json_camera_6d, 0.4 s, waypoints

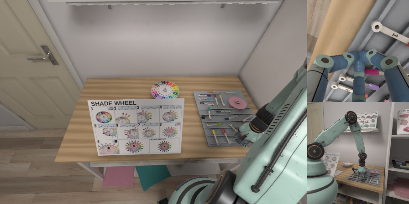R 456 206 749, 0 62 78, -3 -78 62, 0, tips 0 -5 144, 5 5 146, -5 5 146. Base. Camera 741, 0 -62 -78
{"arm": {"position": [0.456, 0.206, 0.749], "rotation": [-1.000, 0.022, -0.016, -0.028, -0.784, 0.621], "gripper": 0.000, "thumb": [0.000, -0.005, 0.144], "index": [0.005, 0.005, 0.146], "middle": [-0.005, 0.005, 0.146]}, "base": [0.000, 0.000, 0.000]}

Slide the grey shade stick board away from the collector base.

{"arm": {"position": [0.456, 0.220, 0.741], "rotation": [-1.000, 0.021, -0.018, -0.027, -0.779, 0.626], "gripper": 0.029, "thumb": [0.000, 0.012, 0.132], "index": [-0.021, -0.012, 0.122], "middle": [0.020, -0.012, 0.123]}, "base": [0.000, 0.000, 0.000]}
